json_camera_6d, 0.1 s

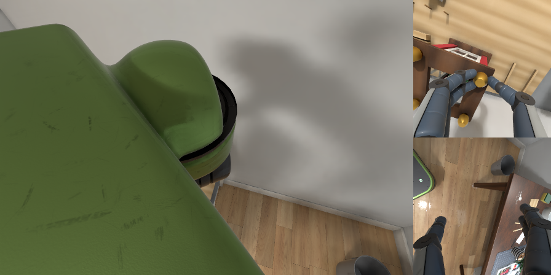R 406 718 578, 43 51 75, 90 -27 -33, 126, tips 0 -75 146, 12 74 147, -12 74 147. L -310 -106 1038, 5 58 81, -99 -4 9, 17, tips 0 17 145, 12 -18 146, -12 -17 146. Base. Head 68 55. Camera 998, 0 -58 -82
{"right": {"position": [0.406, 0.718, 0.578], "rotation": [-0.038, -0.815, 0.578, 0.904, -0.275, -0.328], "gripper": 0.126, "thumb": [0.000, -0.075, 0.146], "index": [0.012, 0.074, 0.147], "middle": [-0.012, 0.074, 0.147]}, "left": {"position": [-0.310, -0.106, 1.038], "rotation": [-0.090, 0.812, -0.576, -0.995, -0.044, 0.094], "gripper": 0.017, "thumb": [0.000, 0.017, 0.145], "index": [0.012, -0.018, 0.146], "middle": [-0.012, -0.017, 0.146]}, "base": [0.000, 0.000, 0.000], "head": [1.181, 0.952]}

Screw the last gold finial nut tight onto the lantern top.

{"right": {"position": [0.406, 0.718, 0.578], "rotation": [-0.038, -0.816, 0.577, 0.904, -0.274, -0.327], "gripper": 0.126, "thumb": [0.000, -0.075, 0.146], "index": [0.012, 0.074, 0.147], "middle": [-0.012, 0.074, 0.147]}, "left": {"position": [-0.310, -0.108, 1.038], "rotation": [-0.688, 0.594, -0.418, -0.726, -0.543, 0.423], "gripper": 0.003, "thumb": [0.000, 0.011, 0.143], "index": [0.012, -0.012, 0.144], "middle": [-0.012, -0.013, 0.144]}, "base": [0.000, 0.000, 0.000], "head": [1.181, 0.952]}
